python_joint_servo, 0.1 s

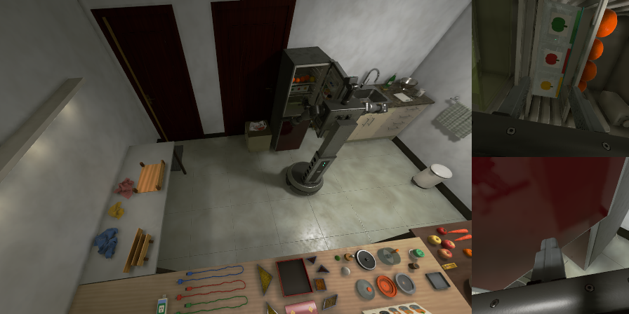R joints 43 70 -92 119 2 -3 -128, 425 -250 211, 48 71 -52, 83 -56 0, 0. L joints 32 14 -61 100 57 -35 -85, 668 118 374, 100 -1 2, -2 -4 100, 55. Torso joints 924. Base. Camera -1282 1150 1702, 61 -3 -79, -8 -100 -3
right.servo_j([0.743, 1.227, -1.608, 2.069, 0.038, -0.054, -2.241])
right.gripper.move(0.000)
left.servo_j([0.551, 0.247, -1.060, 1.745, 1.000, -0.612, -1.489])
left.gripper.move(0.055)
torso.move(0.924)
base.move(0.000, 0.000, 0.000)

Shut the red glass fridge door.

right.servo_j([0.774, 1.183, -1.604, 2.029, -0.020, -0.015, -2.244])
left.servo_j([0.469, 0.394, -1.088, 1.878, 0.967, -0.584, -1.485])
